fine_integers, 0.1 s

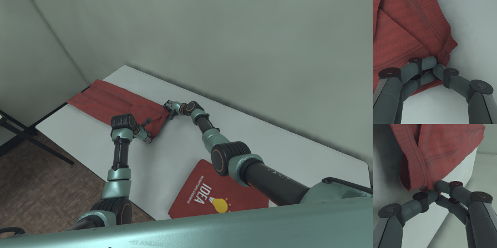R 720 46 50, 60 60 -53, 30 45 84, 0, tips 0 -4 141, 12 8 145, -12 7 144. L 549 158 19, 26 -20 -95, -81 -58 -10, 0, tips 0 6 142, 12 -6 144, -12 -7 143. Base. Head -6 54. Camera 125 -7 710, 58 -6 -81, -10 -100 0
71989,4579,5039,8208,22935,12128,0,0,-411,14145,1151,824,14469,-1152,721,14439,54863,15832,1930,27001,-14052,5039,0,0,619,14188,1151,-591,14401,-1152,-701,14323,0,0,0,-991,9496

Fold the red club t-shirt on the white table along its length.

72046,4599,5007,8208,22940,12121,0,0,1676,12838,1152,-1024,13522,-1151,-1041,13500,55061,15967,1614,26987,-14046,5015,0,0,-243,13835,1152,120,14146,-1151,-92,14173,-2,-5,1,-999,9497
